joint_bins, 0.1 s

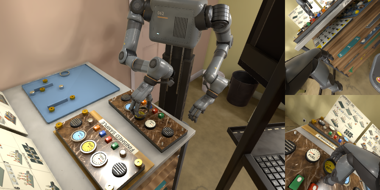R joints 31 7 -53 95 -9 -102 81, 537 24 945, 1 0 -100, 91 -41 1, 55, tips 16 4 123, 26 75 125, 6 76 125, -13 42 57. L joints -52 17 -9 132 32 -47 -37, 252 251 783, 0 0 -100, -87 50 0, 80, tips 17 2 123, 28 -94 124, 6 -95 125, -17 -96 121. Torso joints 735. Base. Camera 1131 313 1533, -72 -35 -60, -44 90 1

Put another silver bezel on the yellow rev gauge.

131 128 122 123 121 128 130 108 128 128 128 128 128 128 128 128 128 128 128 128 128 128 128 128 128 128 128 213 128 128 128 128 128 128 128 128 128 128 128 128 128 128 128 128
